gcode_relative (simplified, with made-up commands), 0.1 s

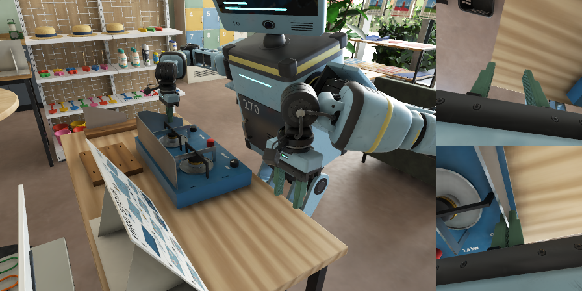R 301 -363 116, 1 0 -100, -3 -100 0, 2. L 340 403 216, 0 1 -100, 6 -100 -1, 46. Base. Camera 745 779 614, -46 -76 -46, -86 52 0

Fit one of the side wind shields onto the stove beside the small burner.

T1 G91 G1 X0.1 Y-0.4 Z-1.8 A0.0 B0.0 C0.0 S0.3
